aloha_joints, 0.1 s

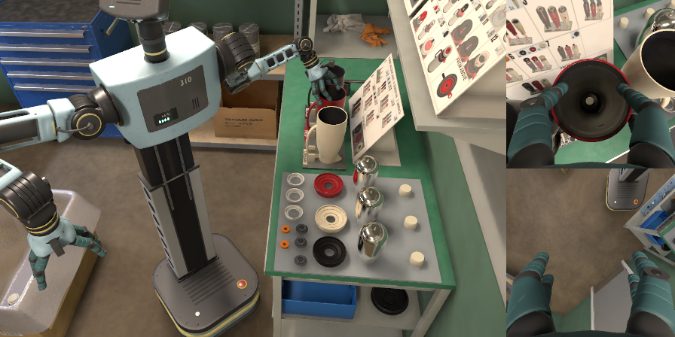R joints 8 106 3 110 -71 95 111, 379 -420 495, 0 0 -100, 0 100 0, 112, tips 19 -66 131, 19 66 131, -19 66 131, -19 -66 131. L joints -37 11 91 87 -110 80 -152, 38 674 234, 55 24 -80, 40 -91 0, 67, tips 19 44 133, 19 -39 135, -19 -59 131, -19 60 131. Torso joints 913. Base. Camera 1029 -361 1284, -58 38 -72, 58 81 -4
[-0.648, 0.199, 1.584, 1.524, -1.929, 1.389, -2.660, 0.60, 0.019, 0.044, 0.133, 0.019, -0.039, 0.135, -0.019, -0.059, 0.131, -0.019, 0.060, 0.131, 0.137, 1.847, 0.058, 1.928, -1.241, 1.656, 1.931, 1.00, 0.019, -0.066, 0.131, 0.019, 0.066, 0.131, -0.019, 0.066, 0.131, -0.019, -0.066, 0.131, 0.913, 0.000, 0.000, 0.000]

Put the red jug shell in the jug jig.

[-0.666, 0.204, 1.598, 1.554, -1.917, 1.416, -2.632, 0.93, 0.019, 0.065, 0.131, 0.019, -0.063, 0.132, -0.019, -0.070, 0.129, -0.019, 0.073, 0.127, 0.144, 1.844, 0.052, 1.926, -1.244, 1.659, 1.928, 1.00, 0.019, -0.066, 0.131, 0.019, 0.066, 0.131, -0.019, 0.066, 0.131, -0.019, -0.066, 0.131, 0.913, 0.000, 0.000, 0.000]
